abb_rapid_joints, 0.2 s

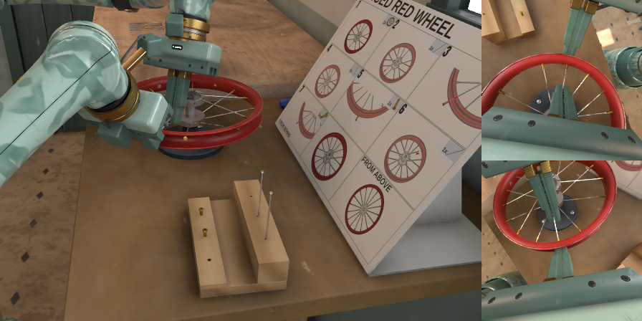R joints 71 6 -50 90 -144 100 130, 533 95 70, 7 63 -77, 99 -11 -1, 0. L joints 92 45 -71 95 -112 104 100, 540 168 78, -5 -39 -92, -99 12 1, 0. Torso joints 224. Base. Camera 806 -490 406, -19 84 -50, 97 24 3
T_ROB_R: MoveAbsJ [71.0,6.1,-49.8,90.2,-144.4,100.2,130.4], vmax, fine, tool0;
T_ROB_R: g_MoveTo 0.0;
T_ROB_L: MoveAbsJ [92.3,44.7,-71.1,95.0,-112.0,103.9,100.3], vmax, fine, tool0;
T_ROB_L: g_MoveTo 0.3;
Set_torso [224.1];
Set_base [0.0,0.0,0.0];

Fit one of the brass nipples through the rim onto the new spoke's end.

T_ROB_R: MoveAbsJ [71.2,5.9,-49.8,90.0,-144.5,100.2,130.5], vmax, fine, tool0;
T_ROB_R: g_MoveTo 0.4;
T_ROB_L: MoveAbsJ [92.3,44.6,-71.1,95.0,-112.0,103.9,100.3], vmax, fine, tool0;
T_ROB_L: g_MoveTo 0.0;
Set_base [0.0,0.1,0.0];
